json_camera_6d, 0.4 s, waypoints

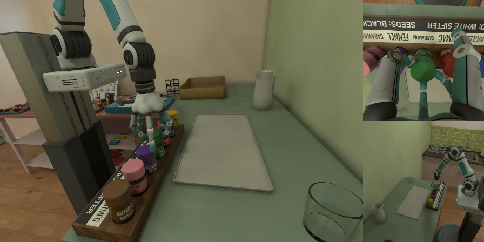R -96 44 571, 9 91 40, 90 -25 36, 50, tips 0 -33 145, 89 -29 145, 19 27 145, -20 27 145, -90 -29 145. Base. Camera 390, -9 -91 -40
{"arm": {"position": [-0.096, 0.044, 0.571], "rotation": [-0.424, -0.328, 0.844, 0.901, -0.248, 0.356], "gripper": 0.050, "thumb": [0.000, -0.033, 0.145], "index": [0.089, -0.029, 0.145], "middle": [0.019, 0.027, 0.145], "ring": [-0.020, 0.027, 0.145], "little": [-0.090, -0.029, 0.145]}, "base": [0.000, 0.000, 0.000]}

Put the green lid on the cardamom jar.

{"arm": {"position": [-0.095, 0.058, 0.577], "rotation": [-0.431, -0.324, 0.842, 0.897, -0.252, 0.363], "gripper": 0.036, "thumb": [0.000, -0.013, 0.136], "index": [0.089, -0.029, 0.145], "middle": [0.008, 0.013, 0.138], "ring": [-0.009, 0.011, 0.137], "little": [-0.090, -0.029, 0.145]}, "base": [0.000, 0.000, 0.000]}
